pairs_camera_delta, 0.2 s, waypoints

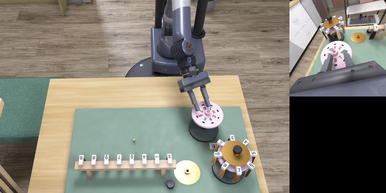R 218 35 1210, 34 94 2, -91 34 -25, 35. Base. Camera 1144, 0 -60 -80

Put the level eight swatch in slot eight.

position x=-90 y=+2 z=-14 rotation rx=-1.0 ry=+2.9 rz=+3.9 grip=-5 | base forward=+0 left=+0 turn_left=+0.0
